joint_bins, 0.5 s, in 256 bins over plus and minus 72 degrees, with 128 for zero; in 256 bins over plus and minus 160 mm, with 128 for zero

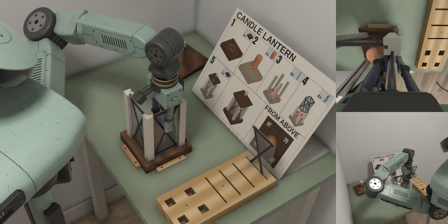R joints -45 107 62 128 58 100 114, 516 -136 945, 0 0 -100, -40 -91 0, 22. Torso joints 568. Base. Camera -184 -612 1855, 58 39 -72, 56 -83 0

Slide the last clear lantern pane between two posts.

128 130 124 124 124 131 129 51 128 128 128 128
